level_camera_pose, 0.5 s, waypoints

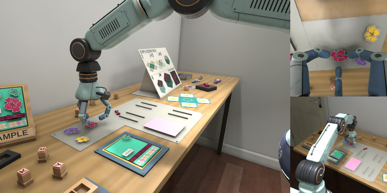R -188 286 587, 1 100 -1, -93 0 -38, 48, tips 0 -32 133, 28 16 132, -28 16 133. Base. Camera 308, 1 31 95, 100 -2 0
R453572397501600499407500462048t500500500i500500500m500500500 B500500500

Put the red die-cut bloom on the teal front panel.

R452578398500600500408500461048
